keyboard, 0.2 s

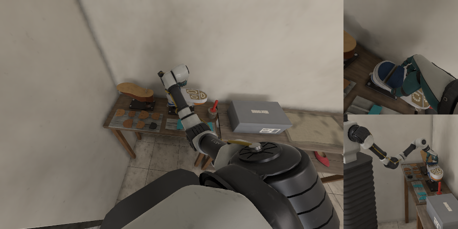R 39 539 626, 0 100 0, 11 0 99, 52, tips 15 2 125, 14 92 126, 6 45 66, -10 41 59, -22 41 54. Base. Head -30 52. Camera 754, 0 79 62, 100 0 0

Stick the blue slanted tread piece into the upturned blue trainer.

> d1 f10 w4 x15
